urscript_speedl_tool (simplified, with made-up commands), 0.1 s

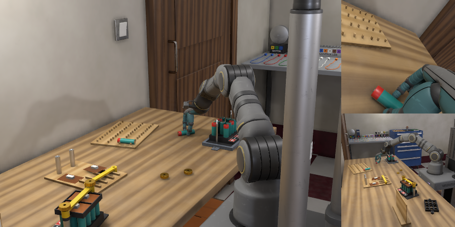R 46 558 1528, -20 98 -6, -31 0 95, 12, tips 12 22 105, 13 55 106, 6 38 53. Base. Camera 573, -1 30 95, 100 3 0

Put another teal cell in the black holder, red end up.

speedl(in_tool([0.002, 0.000, -0.007, 0.00, -0.65, 0.02]), a=5)
rq_move(187)
set_thumb([0.000, 0.000, 0.000])
set_index([0.000, 0.000, 0.000])
set_middle([0.000, 0.005, 0.010])
set_base([0.000, 0.000, 0.00])
